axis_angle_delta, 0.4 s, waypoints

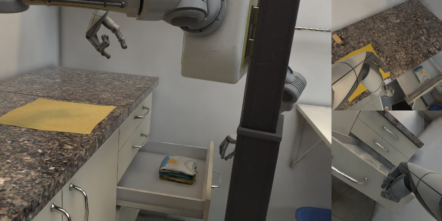R 49 -526 87, 41 8 -91, 89 18 42, 4, tips 16 37 135, 25 57 136, 7 57 136, -11 57 131. L 375 26 611, -51 -38 -77, -82 -4 57, 33, tips 13 -17 134, 16 -84 135, 7 -47 80, -11 -44 71. Base. Camera -152 1000 742, 31 -91 -28, -93 -35 8

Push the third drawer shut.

right position: 0.1 -0.1 -2.7; rotation: -0.34 0.93 -0.17 0.2; gripper: 0.0; thumb: 0.1 0.8 0.0; index: 0.0 -0.2 0.0; middle: 0.0 -0.2 0.0; ring: 0.0 -0.1 0.0
left position: 0.0 0.0 0.0; gripper: 3.3; thumb: 0.0 0.1 0.0; index: 0.0 0.0 0.0; middle: 0.0 0.0 -0.1; ring: 0.0 0.0 0.0
base: 0.0 0.0 0.0
